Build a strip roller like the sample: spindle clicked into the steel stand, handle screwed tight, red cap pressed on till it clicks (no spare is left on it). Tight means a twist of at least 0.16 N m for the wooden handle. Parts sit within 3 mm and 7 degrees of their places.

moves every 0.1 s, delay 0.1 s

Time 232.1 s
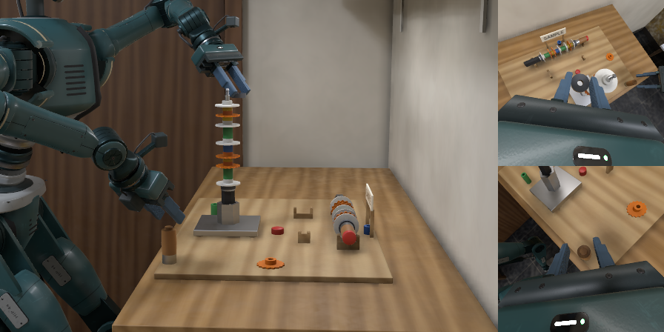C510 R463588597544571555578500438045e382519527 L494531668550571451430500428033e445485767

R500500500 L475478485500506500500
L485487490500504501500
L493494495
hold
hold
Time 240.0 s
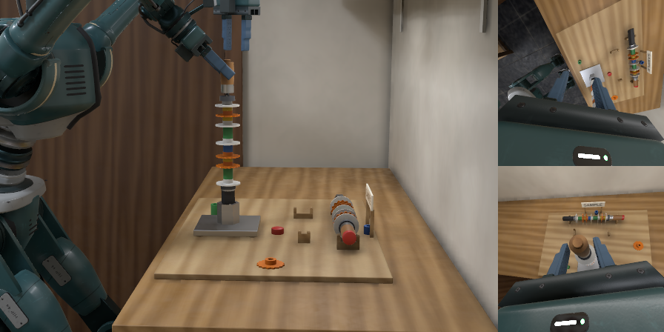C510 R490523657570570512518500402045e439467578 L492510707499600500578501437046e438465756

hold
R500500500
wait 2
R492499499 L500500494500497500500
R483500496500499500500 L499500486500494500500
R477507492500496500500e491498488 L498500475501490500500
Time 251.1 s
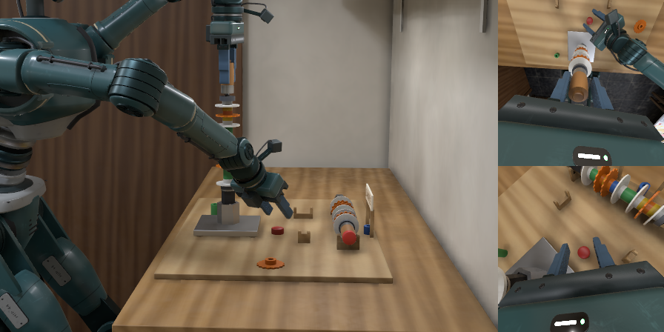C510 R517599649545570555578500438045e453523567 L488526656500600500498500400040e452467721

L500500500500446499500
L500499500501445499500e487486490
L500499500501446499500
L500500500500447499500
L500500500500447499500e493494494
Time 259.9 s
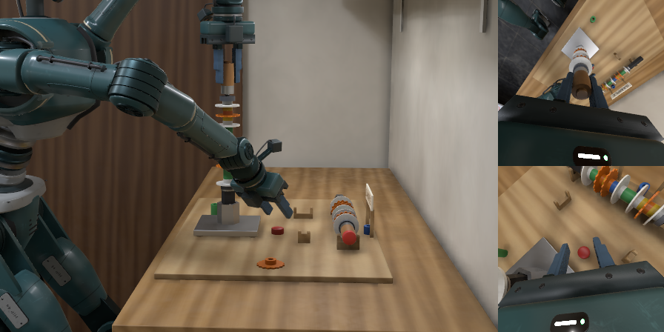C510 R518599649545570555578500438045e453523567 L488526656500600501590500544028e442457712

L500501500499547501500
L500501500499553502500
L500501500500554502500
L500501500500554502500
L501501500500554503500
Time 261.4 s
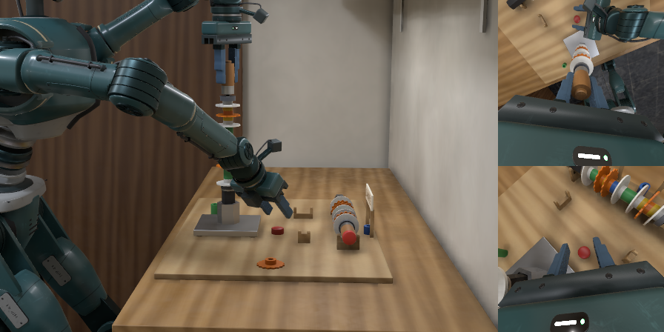C510 R517599649545570555578499438045e453523567 L488526657500600501427500432028e459476724

L501501497499555502500
L500501497499555502500
L500501497499554502500
L500501497500554503500e504509499
L499501497500554503500
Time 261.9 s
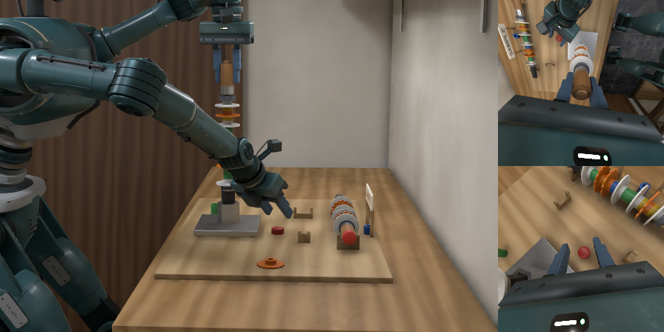C510 R518599649545570555578499438045e453523567 L489526657501600500404501529028e462482725

L499501497500554502500
L498501498500554503500
L498501498500555503500
L498501498501554502500
L498501498501554502500
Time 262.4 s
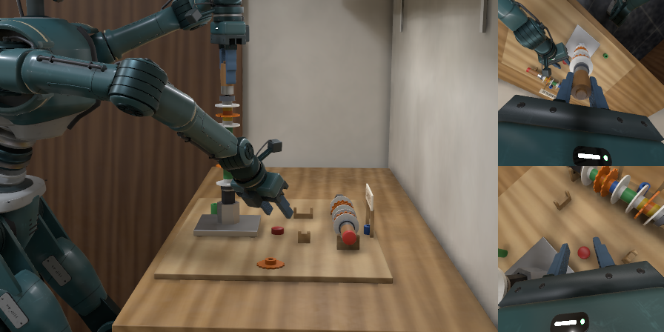C510 R518599649545570555578500438045e453523567 L489526657500600499477501597029e465487725

L498501498501554502500e502506497
L498501498501554502500
L498501498501554501500
L498500498500551501500
L498500498500531501500
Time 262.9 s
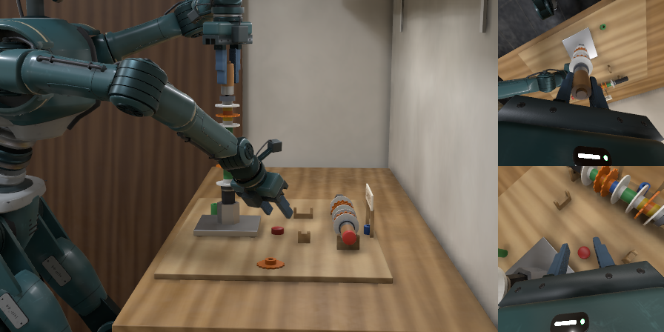C510 R518599649545570555578500438045e453523567 L489526657500600500572500570029e466492725

L498500497500510500500
hold
hold
R500504500 L499500498500500501511
R500509500 L499499498500496501500
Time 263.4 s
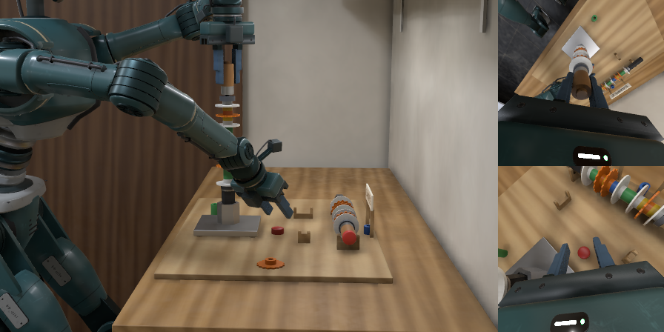C510 R518599649545570555578499438045e453523567 L489526657500600500588500547028e467493724

R500513500 L499500498501477500500
R500515501 L500501500501457499500e497491501
R499514501 L500501500500449499500e493481503
R499510500500500500460 L500500501500447499500
R500505500500500500460 L500499501501446499500e494487501
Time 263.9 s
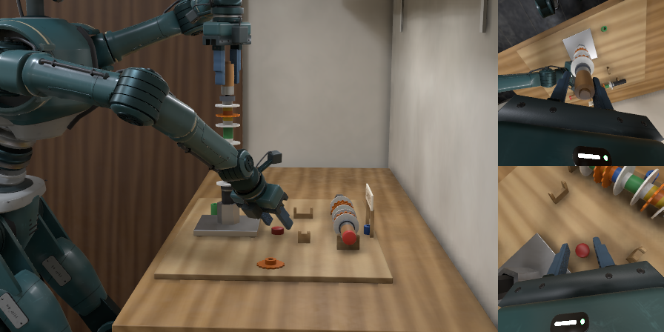C510 R517606649545570555578500438045e453528569 L489527656499600500552500586039e465489724

R501502500500500500460 L500500500501447499500
R500501500500500500465 L500500500500447499500
L500500500500447499500
R500500500 L500500500500447499500e494488500
L500500500500448499500
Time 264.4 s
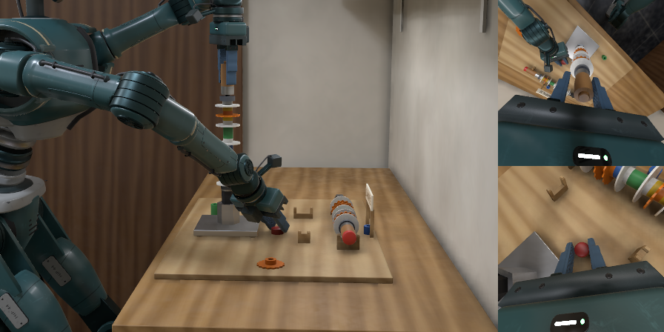C510 R517607649545570555578499438027e453529569 L488526656499600500453499589039e463483725

L500500500501447499500
L500500500501447499500
L500500500500447498500
L500500501500448498500e493487499
L500500501500447499500
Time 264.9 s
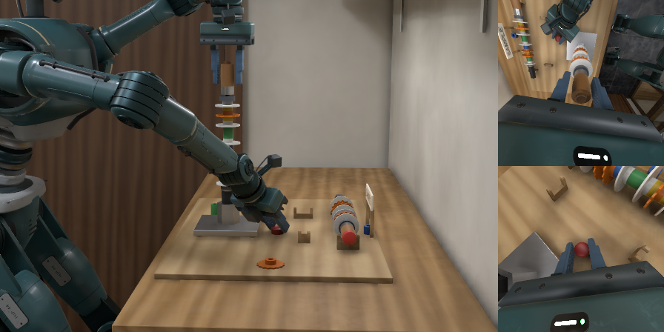C510 R517607649544570555578500438027e453529569 L488526656500600500400500497039e459476724

L500500500500447499500
L500500500501447499500e491487495
L500500500501447499500
L500499500500447499500
L501500501500447499500
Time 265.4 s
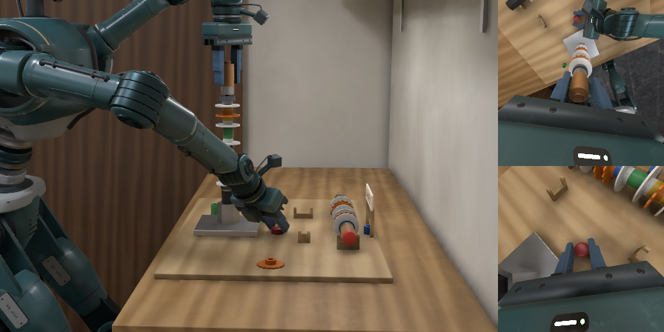C510 R517607649544570555578500438027e453529569 L488526656499600501441500419039e455470722

L501500501501447499500e489486493
L500500500501447499500
L500499500501447498500
L500500501500447498500
L500500500500447499500
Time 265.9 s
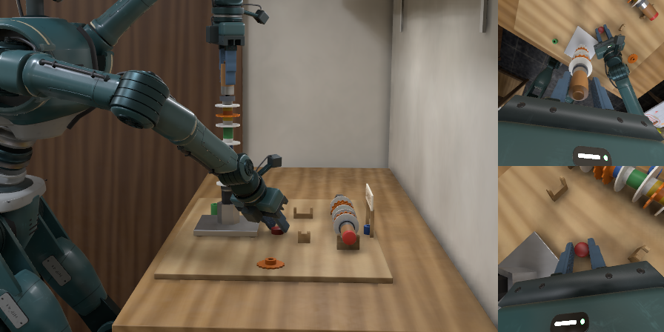C510 R517607649545570555578500438027e453529569 L488526656499600501538501408039e450463718

L500500500500448499500
L500500500501447499500e492494493
L500500500501447499500
L501500501501447499500
L500499500500451499461
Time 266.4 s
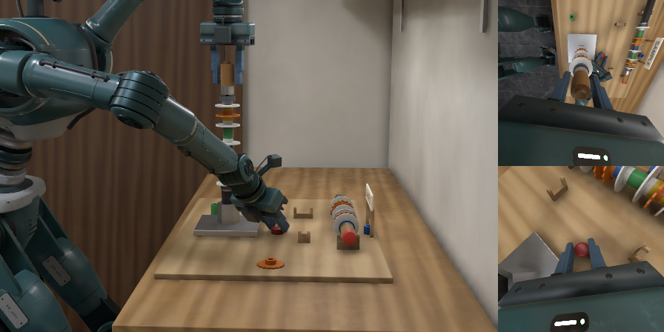C510 R517607649544570555578500438027e453529569 L488526656499600500599501484039e444459714

L500499500500470499500
L499499500500490500500
L500500500
hold
hold
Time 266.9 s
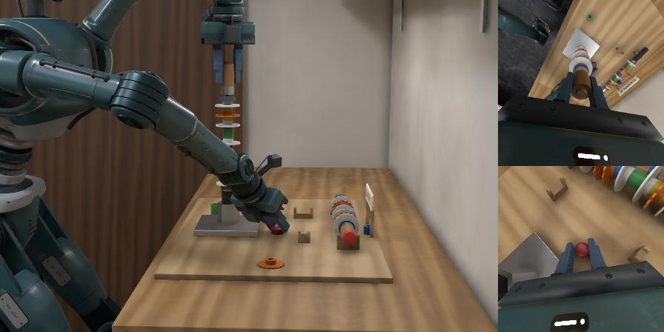C510 R518607649544570555578500438027e453529569 L488526656499600500595501531029e441456711

R500492500 L500501500500523501500
R499482499e500486496 L500501500500546501500
R496470495500501500500 L500501500499552501500
R492461490 L500501500499552502500
R489456484500502501500 L500501500500553502500
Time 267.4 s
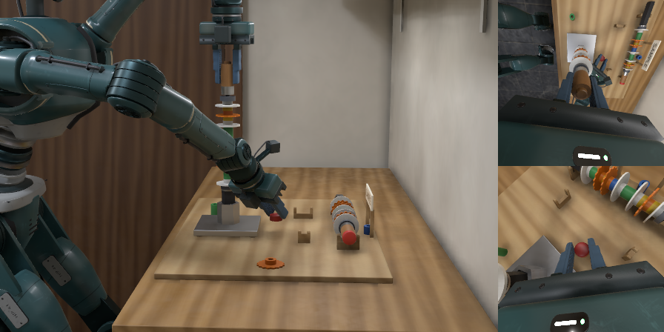C510 R516594647545570555577499437027e451521564 L488526656500600500591500458029e446460717

R486457481500503501500e483472475 L501501500500553502500e508508504
R484457479500503500500e480472475 L501501499500553503500e512513506
R484457479500502500500 L501501499501553502500
R484456479500502501500 L502501499500553502500
R484456479500503501500 L501501499500553502500
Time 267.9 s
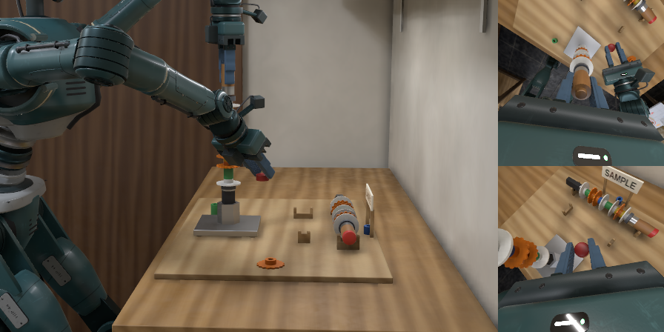C510 R508572637548570553574499433027e442509552 L488526656500600500522500402029e451465721

R483457480500503501500 L501501498500553501500
R482458481500503501500e472482482 L501501498500553501500
R480457483500502500500e471483484 L501501497500553501500
R478458484500502500500 L501501497500553502500
R477458484500503501500 L501501497499553502500e507511501
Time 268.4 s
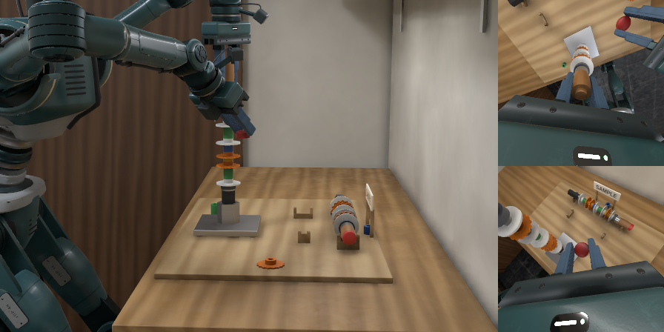C510 R498548627551570550570499429027e426499541 L488526657500600501429501430029e457473724

R476458485500503501500 L501501497499553502500
R475459487500502500500 L501501497499553502500
R476462488500502500500 L500501497499553502500
R482471490500502501500 L500501497499554503500
R489482494 L499501497499553503500e506510500
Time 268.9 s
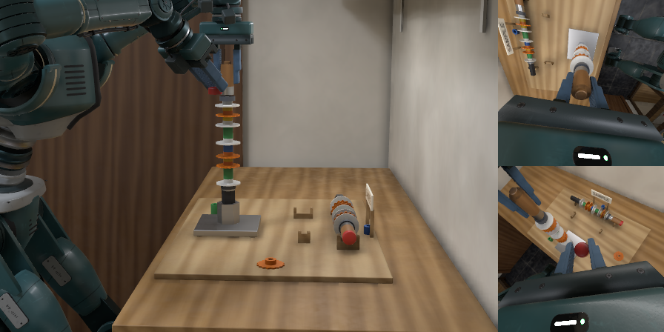C510 R483525619553570547566500425027e409496534 L489526657501600501406501534029e461480725

R495491497 L499501498500553503500
L499501498500553503500
L498501498500553503500
L498501498500553502500
L498501497501553502500
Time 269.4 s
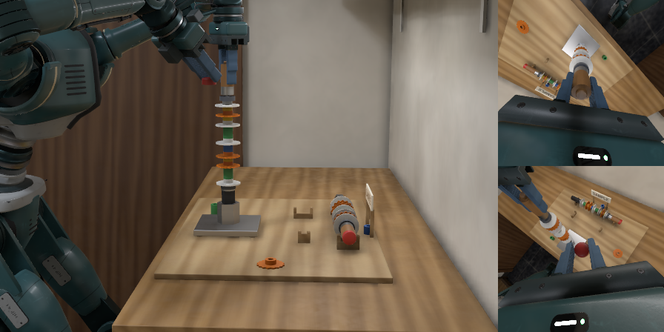C510 R482522618553571547566500425027e408496534 L489526657500600500469501595029e464485725

L498501497501554502500e502506497
L498501498501553502500
R500499499 L498501498501553502500
L498501498500553501500
L498501498500550501500
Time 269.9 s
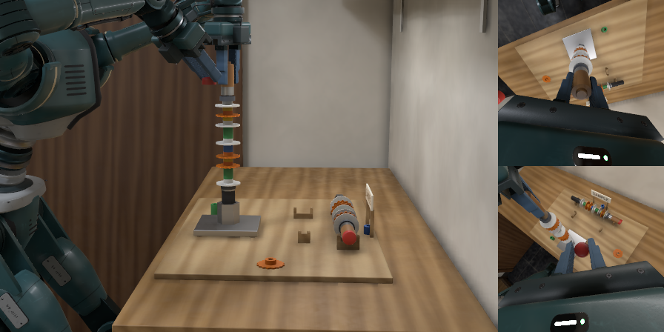C510 R482522618553571547566500425027e408496534 L489526657500600500571500570029e466490725

R500500500 L498500497500532501500
hold
L498500498
L498500498500502500500
hold
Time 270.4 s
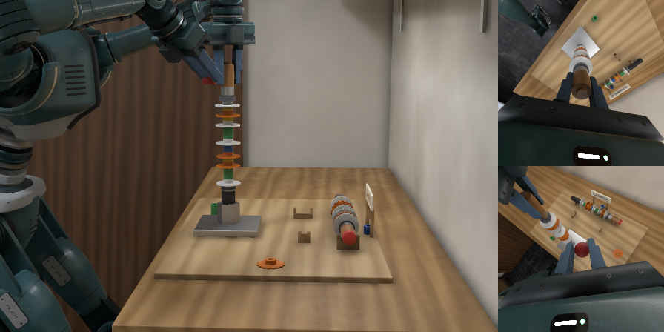C510 R482522618553571547566500425027e408496534 L489526656500600500587500548029e466492724

L498500498500502501518
R499499502
R500498504 L498498499500500500500
R500498506 L499492500500497500500
R500497508 L500484500500494500500
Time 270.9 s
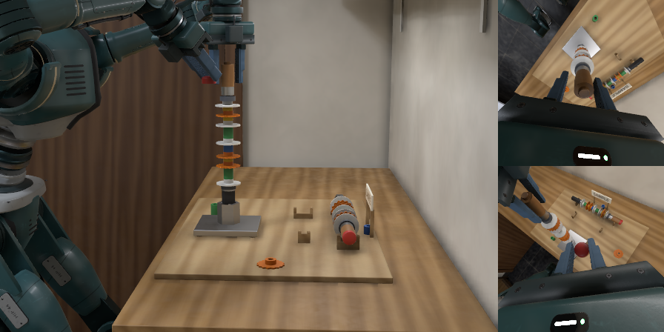C510 R482522619553571547566500425027e409496534 L488526656499600500588500548047e466492724

R499495513 L501470500500490500500
R499492519e511484510 L500462505499487500500e489473499
R500490525 L498473520494488500500e488478526
R500489530 L497486536489491499500e490496552
R500488533 L496496545486494500500e490511564
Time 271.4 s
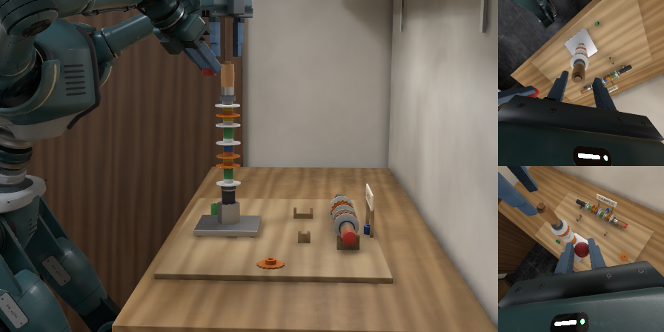C510 R482518629553571547566500425027e414489538 L488511662500600494577504564047e462482727

R499487534 L496499547485495500500e486518566
R498487534 L495499546485495500500e481521561
R499487533 L495499544486495500500
R499490525 L496499533490497500500
R500494515 L498499520494498500500
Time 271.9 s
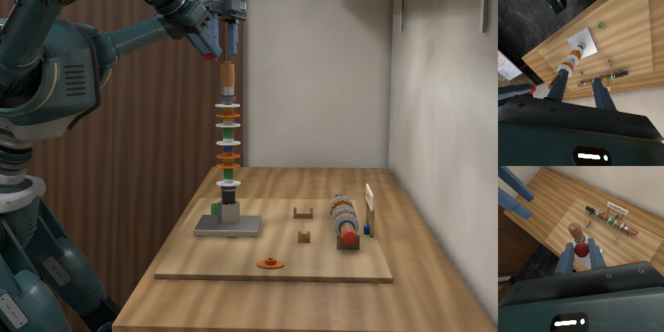C510 R481511648553571547566500425027e424477551 L485510687503594467570522568047e453492761

R500497506 L499500508497499500500
L500500502
hold
hold
hold
hold
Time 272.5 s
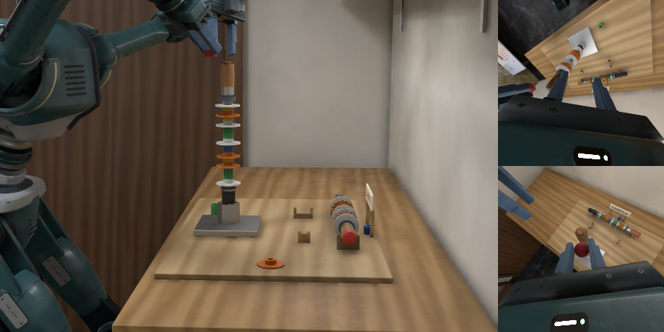C510 R481510651553570547566500425027e426475554 L485510690504593463570524567047e450495767

hold
R505501504
R511501509500501500500
R516501514
R518502516
R515504512
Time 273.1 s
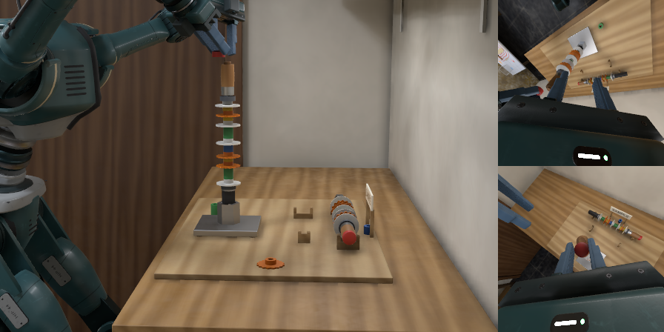C510 R487510655553571547566500425027e430474558 L485510690504593463570524568047e450495767

R509506507
R504508503 L500500500
R501509501
R500508500e500499500
R500506500 Le502503499
